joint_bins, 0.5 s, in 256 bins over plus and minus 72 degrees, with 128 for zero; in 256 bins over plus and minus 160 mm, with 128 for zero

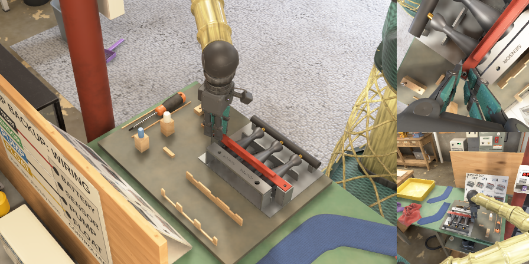R joints 120 73 52 119 92 77 -52, 619 -420 98, 1 -1 -100, 100 9 0, 17. Torso joints 614. Camera 1481 71 1108, -59 -37 -72, -54 84 1

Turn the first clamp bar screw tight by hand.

127 127 129 127 129 127 46 0 127
